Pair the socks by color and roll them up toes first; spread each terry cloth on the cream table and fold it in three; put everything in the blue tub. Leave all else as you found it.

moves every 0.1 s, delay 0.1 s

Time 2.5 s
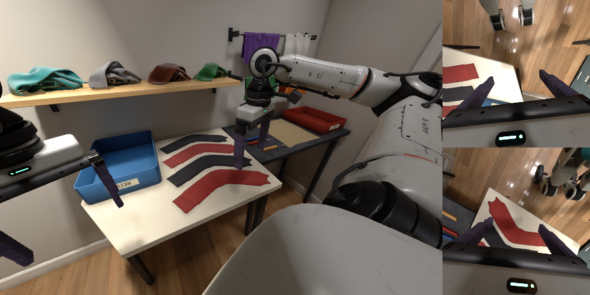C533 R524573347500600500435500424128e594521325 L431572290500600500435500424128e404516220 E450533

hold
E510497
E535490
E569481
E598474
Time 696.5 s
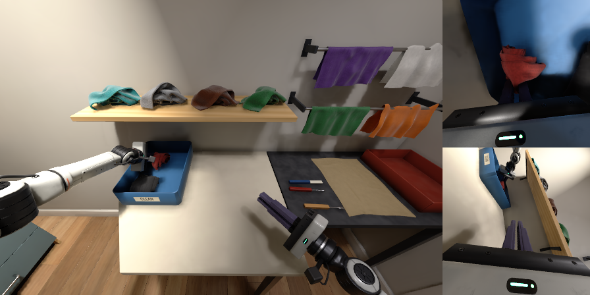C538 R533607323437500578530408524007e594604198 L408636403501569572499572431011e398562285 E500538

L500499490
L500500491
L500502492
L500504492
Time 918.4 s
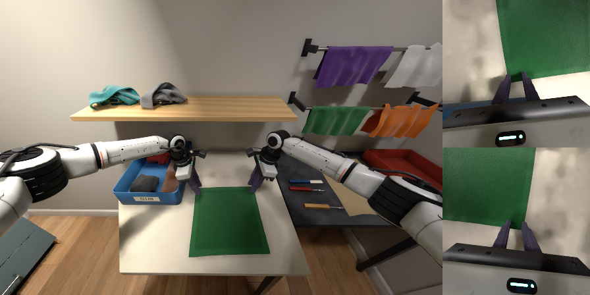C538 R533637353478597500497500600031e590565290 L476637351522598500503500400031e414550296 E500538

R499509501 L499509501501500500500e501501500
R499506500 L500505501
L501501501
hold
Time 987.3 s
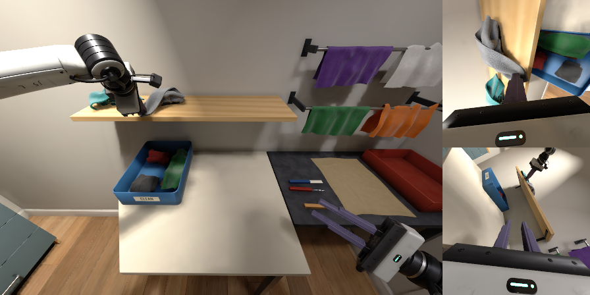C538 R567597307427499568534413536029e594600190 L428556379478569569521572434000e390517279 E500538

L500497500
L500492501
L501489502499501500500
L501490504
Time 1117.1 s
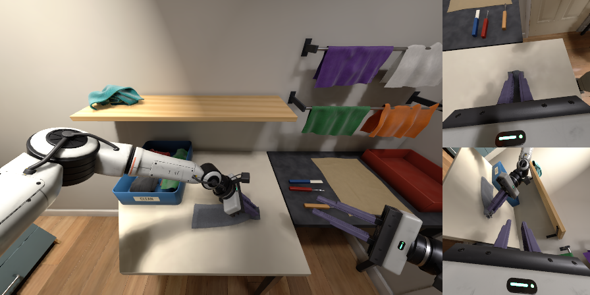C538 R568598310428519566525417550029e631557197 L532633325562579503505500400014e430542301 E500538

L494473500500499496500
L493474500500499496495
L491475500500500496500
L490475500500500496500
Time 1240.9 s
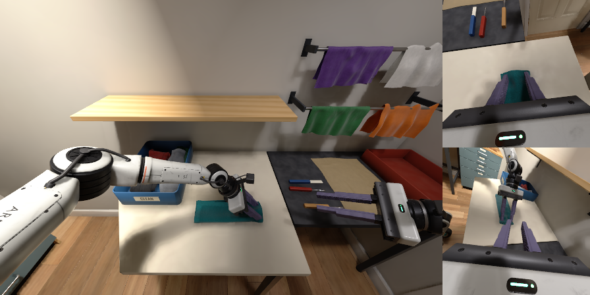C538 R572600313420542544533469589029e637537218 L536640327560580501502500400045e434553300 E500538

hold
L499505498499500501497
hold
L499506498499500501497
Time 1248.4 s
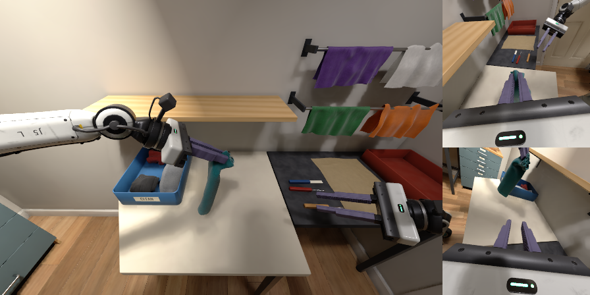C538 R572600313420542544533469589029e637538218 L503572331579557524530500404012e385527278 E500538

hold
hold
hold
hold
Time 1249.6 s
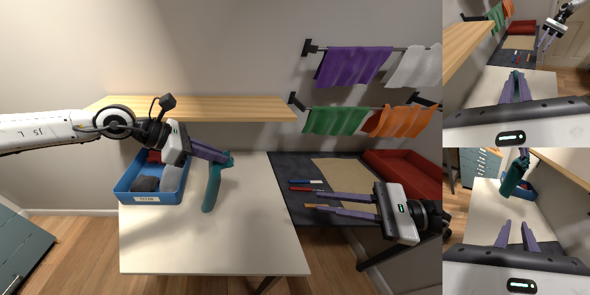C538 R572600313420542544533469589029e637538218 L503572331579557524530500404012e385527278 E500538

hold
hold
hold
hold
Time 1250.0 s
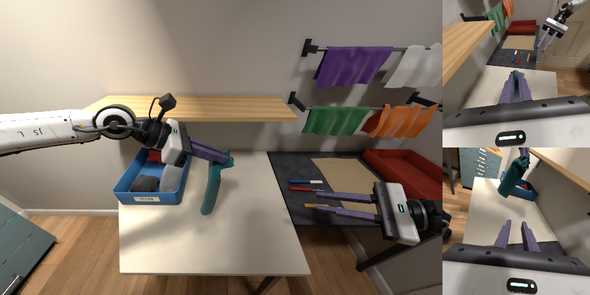C538 R572600313420542544533469589029e637538218 L503572331579557524530500404012e385527278 E500538

hold
hold
hold
hold
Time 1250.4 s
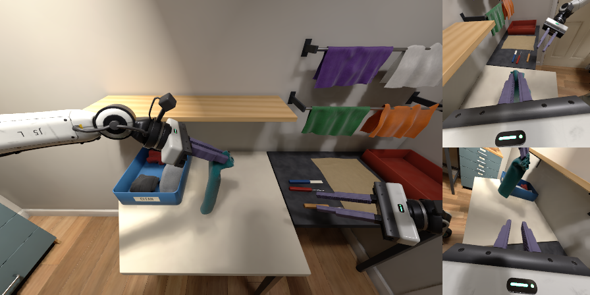C538 R572600313420542544533469589029e637538218 L503572331579557524530500404012e385527278 E500538

hold
hold
hold
hold
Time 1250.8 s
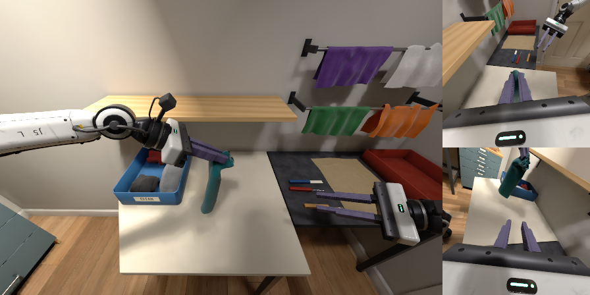C538 R572600313420542544533469589029e637538218 L503572331579557524530500404012e385527278 E500538

hold
hold
hold
hold
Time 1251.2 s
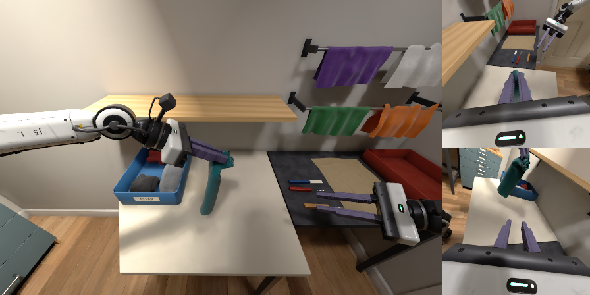C538 R572600313420542544533469589029e637538218 L503572331579557524530500404012e385527278 E500538

hold
hold
hold
hold
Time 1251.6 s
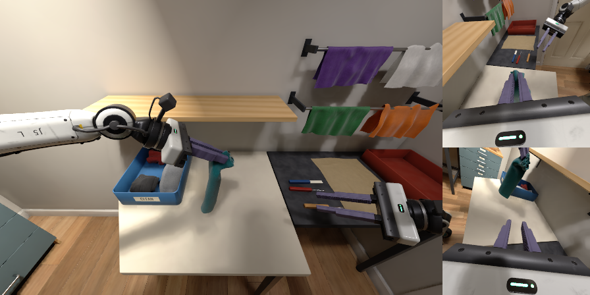C538 R572600313420542544533469589029e637538218 L503572331579557524530500404012e385527278 E500538

hold
hold
hold
hold
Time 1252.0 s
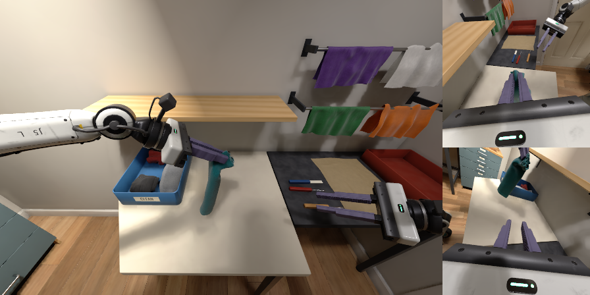C538 R572600313420542544533469589029e637538218 L503572331579557524530500404012e385527278 E500538

hold
hold
hold
hold
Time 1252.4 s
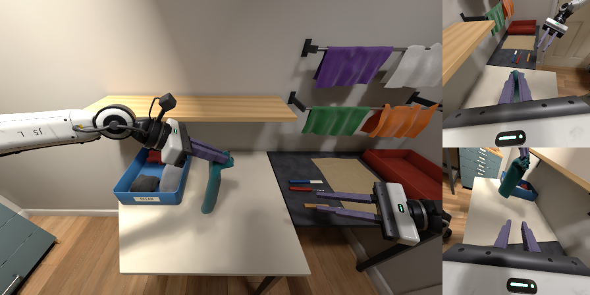C538 R572600313420542544533469589029e637538218 L503572331579557524530500404012e385527278 E500538

hold
hold
hold
hold
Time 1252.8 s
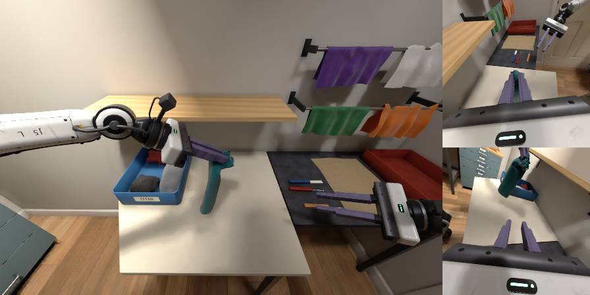C538 R572600313420542544533469589029e637538218 L503572331579557524530500404012e385527278 E500538

hold
hold
L495495501500497500500
L490489502500494500500
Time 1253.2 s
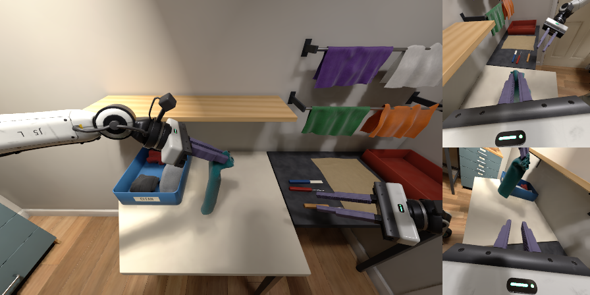C538 R572600313420542544533469589029e637538218 L503572331578557525530500405012e385527278 E500538

L484483502501491499500e490484484
L480480504501489499500
L478479505501489499500
L478481506500488499500
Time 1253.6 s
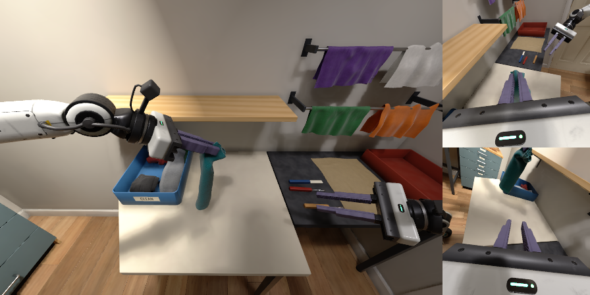C538 R572600313420542544533469589029e637538218 L495564333575556536543500410012e381521271 E500538

L478483507500488499500
L477484508501488499500
L477486508501488499500
L477489508501488499500
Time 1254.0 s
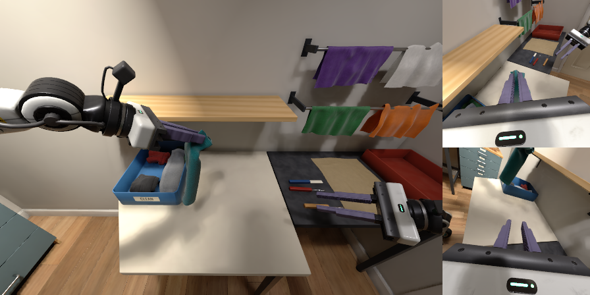C538 R572600313420542544533469589029e637538218 L485556336568554550559500419012e376518263 E500538

L476492509500487500500
L475494510500486500500e496496489
L474495512500485500500
L473495514500484500500
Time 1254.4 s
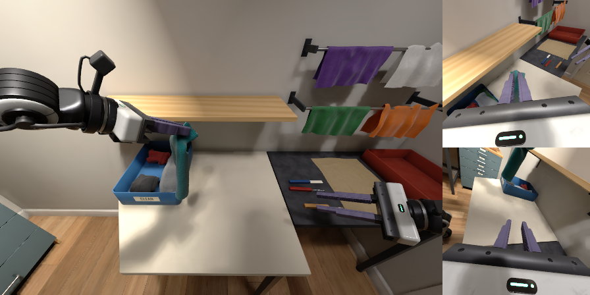C538 R572600313420542544533469589029e637538217 L474553340557553562573500432011e373518257 E500538

L473496516500483500492
L473496518500483500500
L473497519500483500500
L473498519500483500500e503494503
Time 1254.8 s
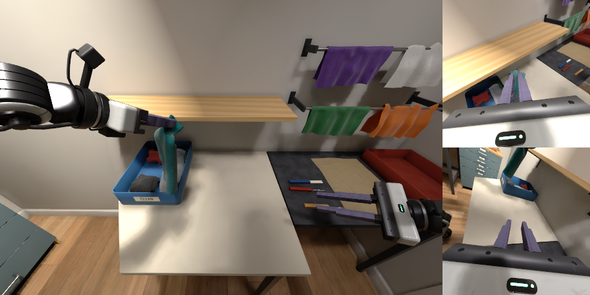C538 R572600313420542544533469589029e637538218 L462551347540553575588500452011e372517256 E500538

L475499519500484500500
L477499519500484500500
L480502519500484500500
L482506519501485501500
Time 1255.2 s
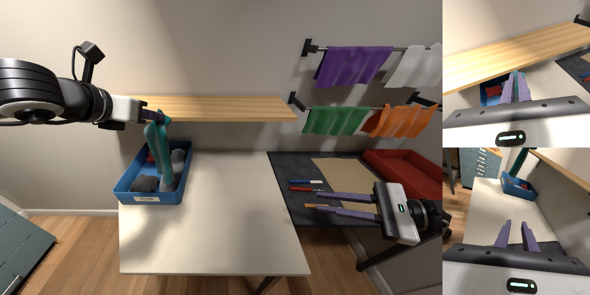C538 R572600313420542544533469589029e637538218 L452551356522553582597500475010e374515258 E500538

L484511520501486501500
L485514519500487500500
L488514516500489500500
L492510512500492500500e508498511
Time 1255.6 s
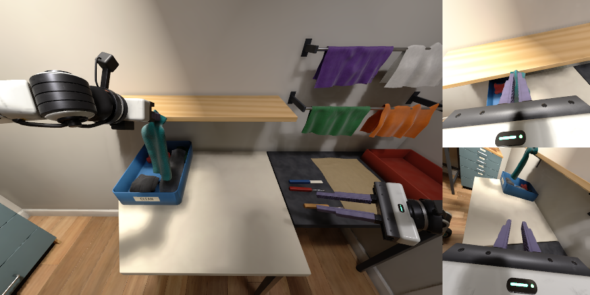C538 R572600313421542544533469589029e637538217 L445556364505553585600500494010e378515265 E500538

L496505506e505497505
L499502501500498500500
hold
L500500501
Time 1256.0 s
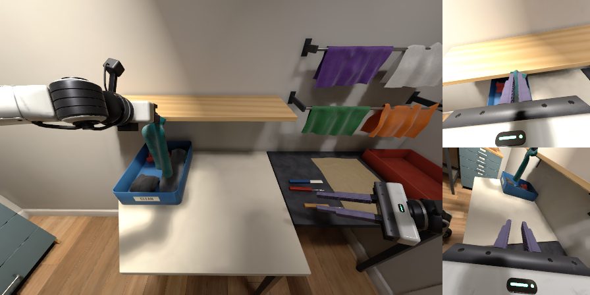C538 R572600313420542544533469589029e637538218 L444558366501553585600500499010e381514268 E500538

hold
hold
hold
hold
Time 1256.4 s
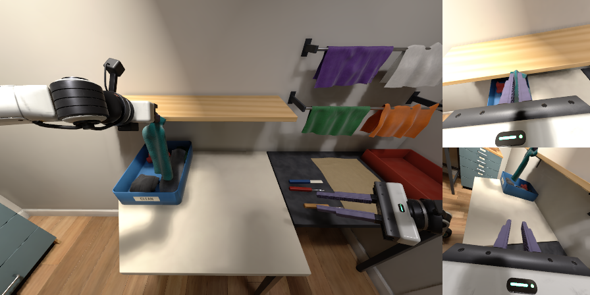C538 R572600313420542544533469589029e637538218 L443558367501553585600500499010e381514268 E500538

hold
hold
hold
hold
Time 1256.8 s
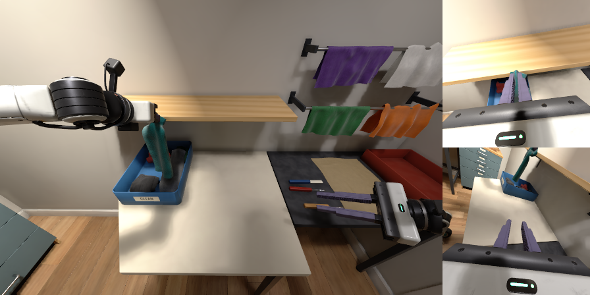C538 R572600313420542544533469589029e637538217 L444558367501553585600500499010e381514268 E500538

hold
hold
hold
hold
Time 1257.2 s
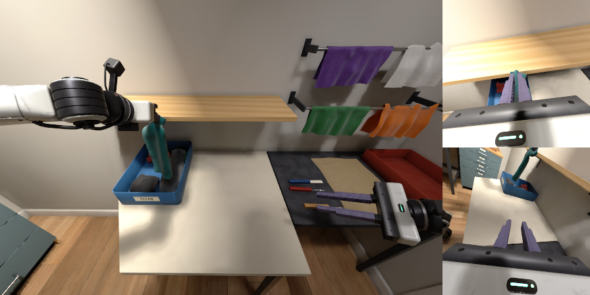C538 R572600313420542544533469589029e637538217 L444558367501553585600500499010e381514268 E500538

hold
hold
hold
hold
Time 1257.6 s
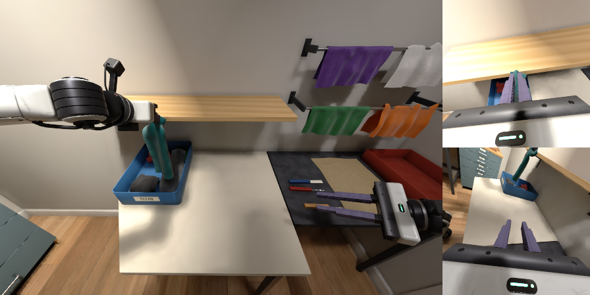C538 R572600313420542544533469589029e637538217 L444558367501553585600500499010e381514268 E500538

hold
hold
hold
hold
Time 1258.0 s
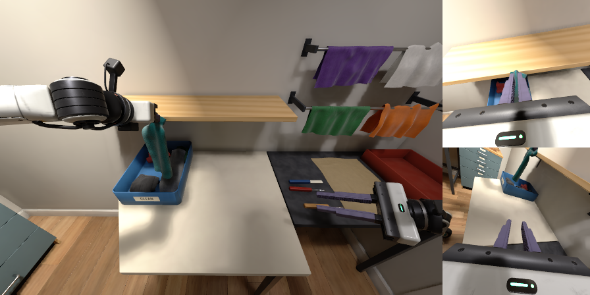C538 R572600313420542544533469589029e637538217 L444558367501553585600500499010e381514268 E500538

hold
hold
hold
hold
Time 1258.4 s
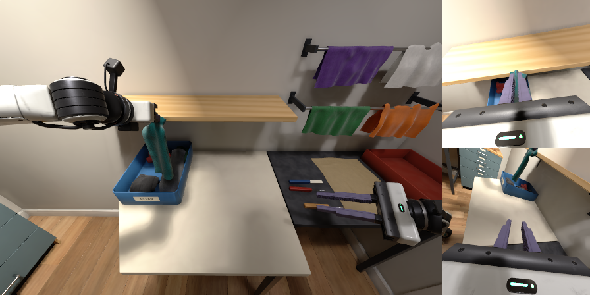C538 R572600313420542544533469589029e637538217 L444558367501553585600500499010e381514268 E500538

hold
hold
hold
hold
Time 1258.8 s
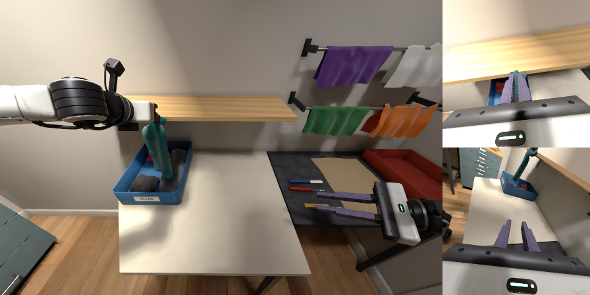C538 R572600313420542544533469589029e637538217 L444558367501553585600500499010e381514268 E500538

hold
hold
hold
hold
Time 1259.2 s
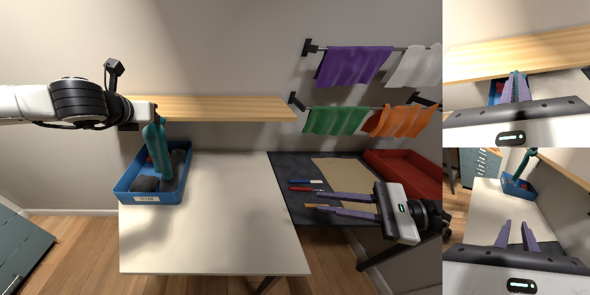C538 R572600313420542544533469589029e637538217 L444558367501553585600500499010e381514268 E500538

hold
hold
hold
hold
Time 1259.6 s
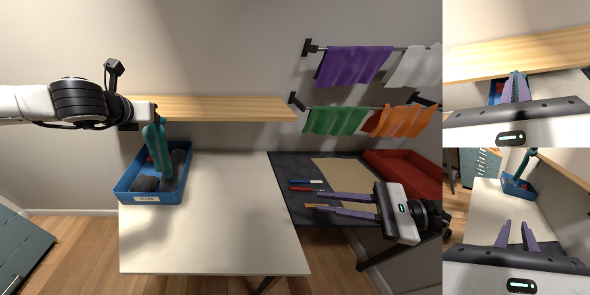C538 R572600313420542544533469589029e637538217 L444558367501553585600500499010e381514268 E500538

hold
hold
hold
hold
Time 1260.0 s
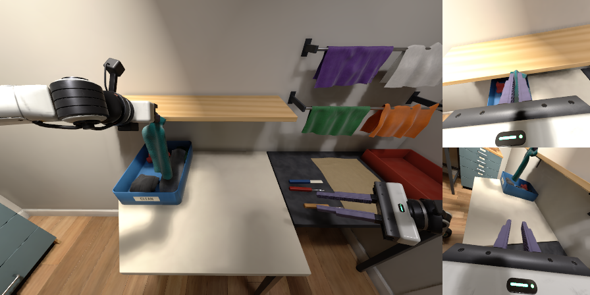C538 R572600313420542544533469589029e637538217 L444558367501553585600500499010e381514268 E500538

hold
hold
hold
hold
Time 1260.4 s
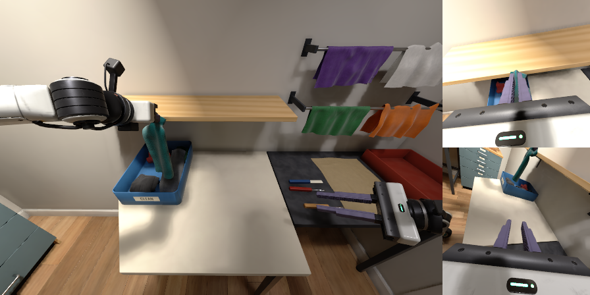C538 R572600313420542544533469589029e637538217 L444558367501553585600500499010e381514268 E500538

hold
hold
hold
hold
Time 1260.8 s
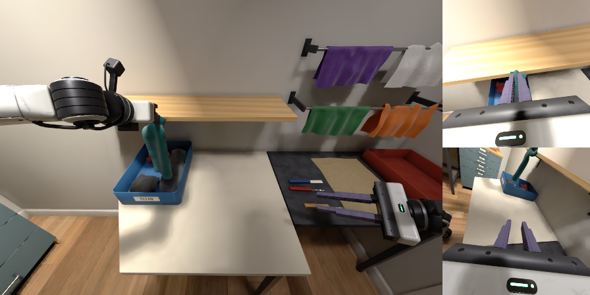C538 R572600313420542544533469589029e637538217 L444558367501553585600500499010e381514268 E500538

hold
hold
hold
L500504500
L501509500
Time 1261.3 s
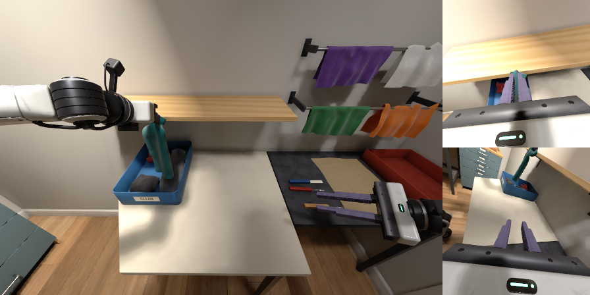C538 R572600313420542544533469589029e637538217 L444558367501553585600500499010e381514268 E500538

L501515500
L502518499
L502519500
L501519501500500499500
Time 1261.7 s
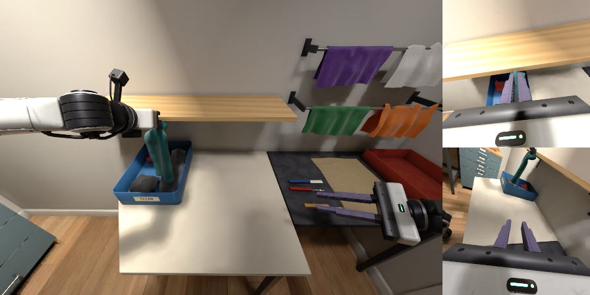C538 R572600313420542544533469589029e637538217 L444563366500553585600500499010e381516269 E500538

L501518503e501505504
L501517506500501500500
L502517509
L501517510500501500500
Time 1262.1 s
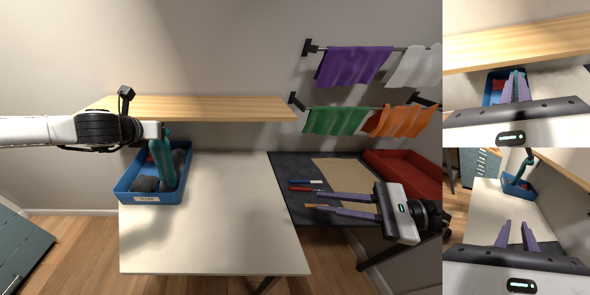C538 R572600313420542544533469589029e637538217 L445571368502553585600500498010e382519272 E500538

L500516510
L500515510500501499500
L500515511
L500515512500501500500
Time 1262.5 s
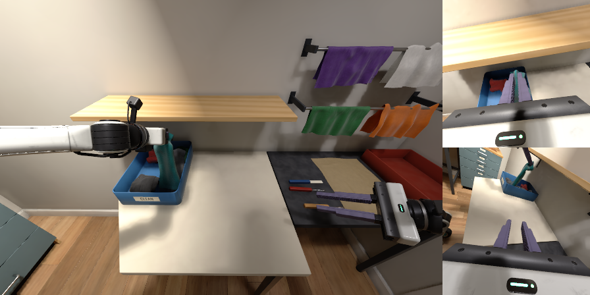C538 R572600313421542544533469589029e637538217 L445579372503553585600500496010e383523274 E500538

L500515511500502500500e505503506
L500515511e503505505
L500514510501502500500e503508505
L500515510501502500500
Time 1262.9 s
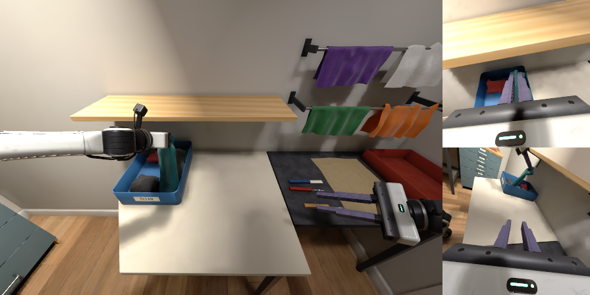C538 R572600313420542544533469589029e637538218 L445586377505553585600500494010e385526277 E500538

L499516510501502500500
L500516510501503500500
L500516509501503499500
L500515509501502499500
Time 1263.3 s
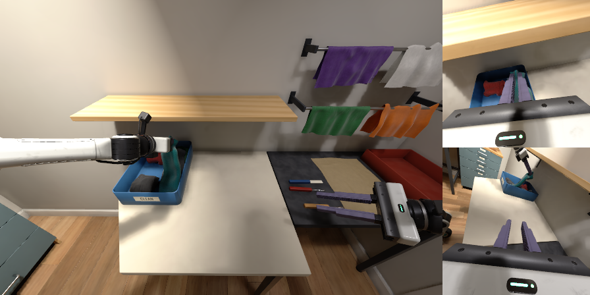C538 R572600313420542544533469589029e637538217 L445593382508552585600500490010e386530279 E500538

L500512507501502500500
L500508505
L500504503500501500500
L500501501500501500500
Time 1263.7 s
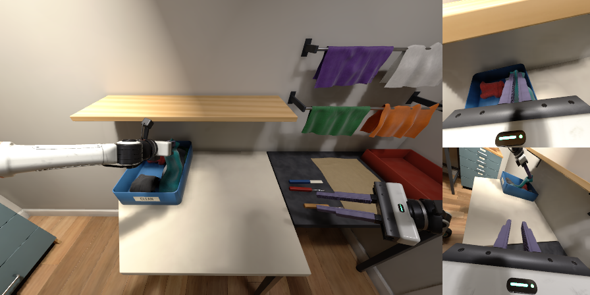C538 R572600313420542544533469589029e637538217 L445598385510551585599500488010e387534281 E500538

hold
hold
L500500500500501500500
hold
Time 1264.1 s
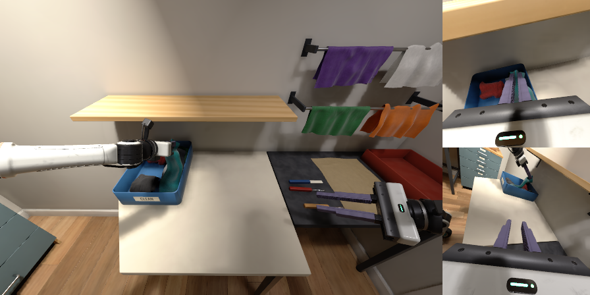C538 R572600313420542544533469589029e637538217 L445598385511551585599500487010e387535281 E500538

L500503501
L500506503501501500500
L500510505501502500500e503504503
L500512506501502499500
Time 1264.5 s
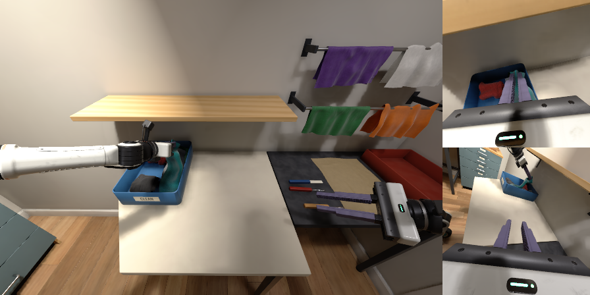C538 R572600313420542544533469589029e637538217 L445600386512550586599500486010e387536281 E500538

L500512507501502499500
L501513507501502500500e501520500
L501513507501502500500e498530497
L499513507501502500500e498534495
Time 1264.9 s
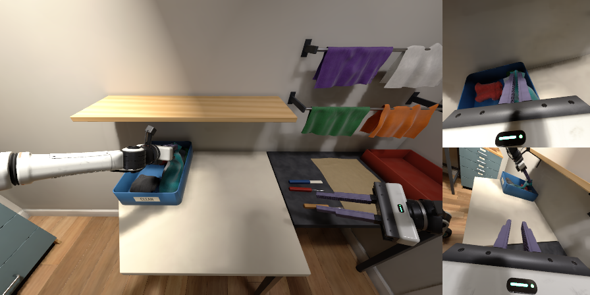C538 R572600313420542544533469589029e637538218 L445606390514549586599500484010e388541282 E500538

L499512508501502500500e499532494
L499511508501502500500e502529495
L500513508e504526496
L499513508501501500500e506521499
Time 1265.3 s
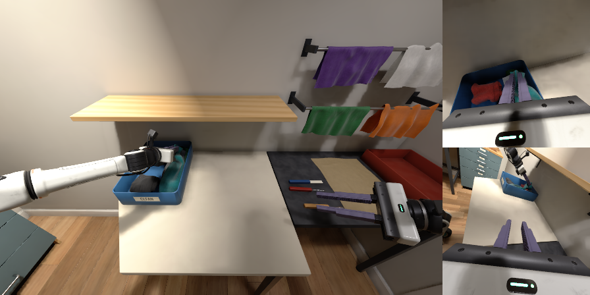C538 R572600313420542544533469589029e637538217 L445612393516549586598500482010e388555280 E500538

L498512509e506520498
L499511509
L499511509501501500500
L498511510
